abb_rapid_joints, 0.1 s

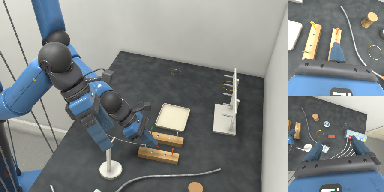R joints 5 11 131 0 -107 150, 537 -256 375, 57 -5 -82, 34 -90 29, 94. L joints -27 8 70 -34 -43 -130, 584 54 66, 71 7 -70, 9 -100 0, 0. Torso joints 816. Base. Camera 797 -855 1006, -22 76 -61, 95 31 5
T_ROB_R: MoveAbsJ [5.0,11.2,130.5,0.0,-106.9,149.8], vmax, fine, tool0;
T_ROB_R: g_MoveTo 94.0;
T_ROB_L: MoveAbsJ [-27.0,8.0,69.9,-34.1,-42.8,-129.6], vmax, fine, tool0;
T_ROB_L: g_MoveTo 0.0;
Set_torso [816.4];
Set_base [0.0,0.0,0.0];

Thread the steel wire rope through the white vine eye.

T_ROB_R: MoveAbsJ [5.0,11.2,130.4,0.0,-106.8,149.8], vmax, fine, tool0;
T_ROB_L: MoveAbsJ [-24.7,12.4,65.7,-28.2,-44.6,-136.0], vmax, fine, tool0;
Set_base [-0.2,0.0,0.0];
